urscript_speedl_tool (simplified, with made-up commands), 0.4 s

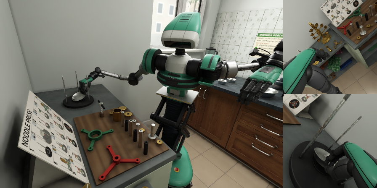R -450 470 1073, -19 94 -28, -53 -34 -78, 0, tips 15 40 123, 24 51 125, 6 52 125, -10 43 56, -22 42 51. L 447 218 519, 0 100 -1, 90 1 43, 96, tips 15 12 123, 21 -106 124, 4 -106 125, -13 -107 122, -28 -104 102. Base. Camera 539, 2 39 92, 100 -5 0

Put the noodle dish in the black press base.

right: speedl(in_tool([0.000, -0.010, 0.035, 0.22, 0.00, 0.00]), a=5)
right: rq_move(255)
right: set_thumb([0.000, -0.015, 0.009])
right: set_index([0.007, 0.018, 0.011])
right: set_middle([0.001, 0.021, 0.014])
right: set_ring([0.000, 0.000, 0.000])
right: set_little([0.000, 0.000, 0.000])
left: speedl(in_tool([0.000, 0.000, 0.000, 0.00, 0.00, 0.00]), a=5)
left: rq_move(0)
left: set_thumb([0.000, 0.000, 0.000])
left: set_index([0.000, 0.000, 0.000])
left: set_middle([0.000, 0.000, 0.000])
left: set_ring([0.000, 0.000, 0.000])
left: set_little([0.000, 0.000, 0.000])
set_base([0.000, 0.000, 0.000])
